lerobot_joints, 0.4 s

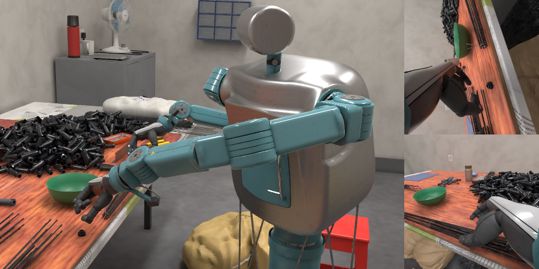R joints -38 13 62 139 77 -53 29, 316 -432 59, 46 49 -74, 73 -68 0, 31, tips 15 15 125, 15 78 125, 7 43 75. L joints 107 4 -112 79 38 -25 7, 656 -116 48, 71 -4 -70, 5 100 0, 17, tips 17 -25 106, 17 -70 108, 6 -44 75. Torso joints 122. Camera 1037 902 553, -57 -78 -26, -81 58 4
{"right_j1.pos": -38.4, "right_j2.pos": 13.0, "right_j3.pos": 62.0, "right_j4.pos": 139.4, "right_j5.pos": 77.2, "right_j6.pos": -53.2, "right_j7.pos": 28.9, "right_grip.pos": 32, "right_thumb_x.pos": 15.0, "right_thumb_y.pos": 15.3, "right_thumb_z.pos": 124.5, "right_index_x.pos": 15.2, "right_index_y.pos": 78.4, "right_index_z.pos": 125.2, "right_middle_x.pos": 6.5, "right_middle_y.pos": 43.3, "right_middle_z.pos": 74.7, "left_j1.pos": 106.8, "left_j2.pos": 4.3, "left_j3.pos": -111.6, "left_j4.pos": 78.8, "left_j5.pos": 37.7, "left_j6.pos": -25.0, "left_j7.pos": 7.5, "left_grip.pos": 18, "left_thumb_x.pos": 16.9, "left_thumb_y.pos": -24.7, "left_thumb_z.pos": 106.4, "left_index_x.pos": 17.1, "left_index_y.pos": -69.8, "left_index_z.pos": 107.6, "left_middle_x.pos": 6.1, "left_middle_y.pos": -43.7, "left_middle_z.pos": 74.6, "t1.pos": 122.2}

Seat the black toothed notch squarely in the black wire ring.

{"right_j1.pos": -36.6, "right_j2.pos": 12.4, "right_j3.pos": 57.9, "right_j4.pos": 139.7, "right_j5.pos": 72.4, "right_j6.pos": -52.4, "right_j7.pos": 30.1, "right_grip.pos": 32, "right_thumb_x.pos": 14.9, "right_thumb_y.pos": 14.8, "right_thumb_z.pos": 124.5, "right_index_x.pos": 15.3, "right_index_y.pos": 78.0, "right_index_z.pos": 125.2, "right_middle_x.pos": 6.5, "right_middle_y.pos": 43.4, "right_middle_z.pos": 74.8, "left_j1.pos": 103.1, "left_j2.pos": 4.0, "left_j3.pos": -111.1, "left_j4.pos": 76.9, "left_j5.pos": 34.2, "left_j6.pos": -24.5, "left_j7.pos": 7.7, "left_grip.pos": 18, "left_thumb_x.pos": 16.7, "left_thumb_y.pos": -24.6, "left_thumb_z.pos": 106.4, "left_index_x.pos": 16.9, "left_index_y.pos": -69.5, "left_index_z.pos": 106.8, "left_middle_x.pos": 6.9, "left_middle_y.pos": -43.6, "left_middle_z.pos": 74.4, "t1.pos": 122.2}
